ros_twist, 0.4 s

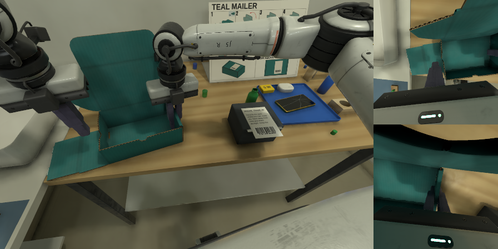R 482 -86 15, 1 2 -100, 7 -100 -2, 9. L 460 155 97, 12 1 -99, 7 -100 -1, 0. Base. Head -17 49. Camera 143 -23 402, 63 -19 -75, -29 -96 0

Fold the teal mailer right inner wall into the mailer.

right_twist: {linear: {x: 0.004, y: -0.061, z: 0.000}, angular: {x: -0.02, y: 0.00, z: -0.01}}
right_gripper: {position: 0.007}
left_twist: {linear: {x: 0.007, y: 0.218, z: -0.029}, angular: {x: -0.02, y: 0.22, z: -0.01}}
left_gripper: {position: 0.000}
cmd_vel: {linear: {x: 0.000, y: 0.000}, angular: {z: 0.000}}
head: {pan: 0.00, tilt: 0.00}
